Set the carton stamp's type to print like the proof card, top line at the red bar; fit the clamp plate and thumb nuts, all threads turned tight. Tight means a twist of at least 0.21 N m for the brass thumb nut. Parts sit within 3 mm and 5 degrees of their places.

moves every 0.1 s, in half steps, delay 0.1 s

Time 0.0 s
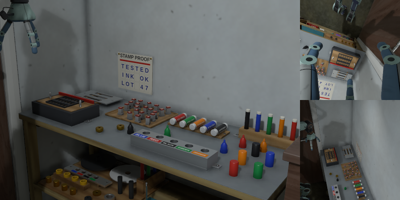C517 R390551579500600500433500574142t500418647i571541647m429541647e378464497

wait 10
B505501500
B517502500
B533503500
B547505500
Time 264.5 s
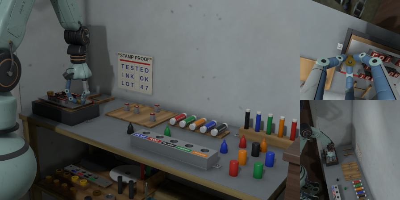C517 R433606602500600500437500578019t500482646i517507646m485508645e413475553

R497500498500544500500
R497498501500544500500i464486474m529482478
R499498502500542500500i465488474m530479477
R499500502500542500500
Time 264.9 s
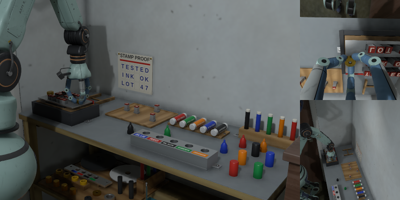C517 R433606602500600500464500593019t500483645i517504645m486512645e413475553

R499498502500544500500t501525486i464492475m527476477
R499498502502544501500
R499498502502542501500t501524486i462495475m525472477
R499498502500536500500t501524486i462496475m524470476
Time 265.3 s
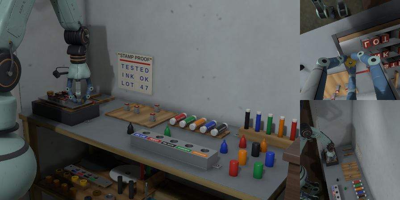C517 R433606602500600500495500600019t500484645i517501645m489516645e413475553

R499498502500526500500t501524486i461497474m524469476
R499498502500518500500t501524486i461498474m523469476
R499498502500516500500
R499498502500514500500t501524486i460499474m523467476
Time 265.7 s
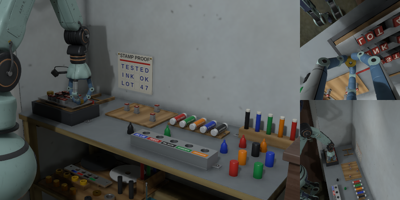C517 R433606602500600500516500599019t500484645i517502645m488516645e413475553

R500498500500514500500t501524486i460499474m523467476
R502498501500516500500t501524486i460500474m523467475
R502498501500516500500t502524486m524467475
R500500500500516500500t502524486i460499474
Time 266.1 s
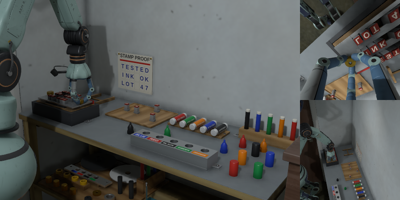C517 R433606602500600500526500597018t500484645i516504645m485514646e413475553

R500500500500496500500t502524486i460500474m524467474
Rt502523486i460501474m524466474
Rt502523486i460502474
Rt502523486
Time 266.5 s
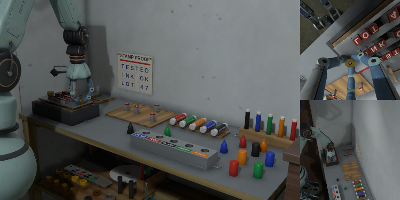C517 R432606602501600500526500597018t500484645i515504645m484513646e413475553

Rt502523486m525466473
Rt501515493i473496484m519477485
Rt500503499i495500499m503496499
Rt500498500i501501500m499501500
Rt500497500i503503500m497502500
Rt500494500i505506500m494501500
